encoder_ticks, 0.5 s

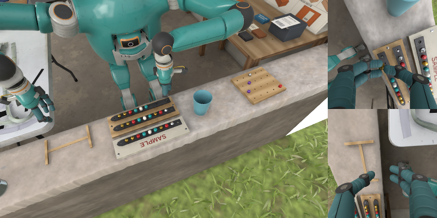R joints 90 118 -62 126 107 -78 -146, 381 -398 122, -1 1 -100, -100 0 1, 33, tips 0 -25 145, 12 24 146, -12 24 147. L joints 113 52 -72 117 -88 91 65, 426 58 87, -1 1 -100, 91 -42 -1, 1, tips 0 11 130, 12 -8 131, -12 -8 132. Torso joints 330. Base. Camera 901 -101 679, -55 16 -82, 36 93 -5
3075,3385,1347,3483,3262,1162,387,33,0,-25,145,12,24,146,-12,24,147,3339,2641,1230,3378,1052,3084,2788,1,0,11,130,12,-8,131,-12,-8,132,330,0,0,2048

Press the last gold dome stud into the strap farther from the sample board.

3073,3385,1345,3483,3262,1165,386,33,0,-26,145,12,24,146,-12,24,147,3344,2502,1186,3283,1002,3055,2828,0,0,9,128,12,-5,130,-12,-5,130,331,0,0,2048
